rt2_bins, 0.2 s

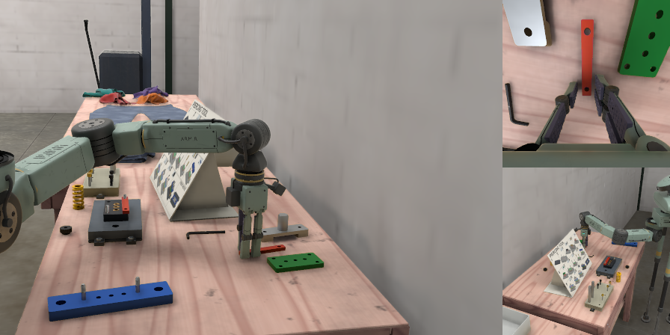R 747 -64 20, 0 0 -100, -18 -98 0, 29. Base. Camera 79 -1001 497, 56 79 -25, 82 -58 4

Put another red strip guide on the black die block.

0 128 128 128 128 128 128 254 128 128 128
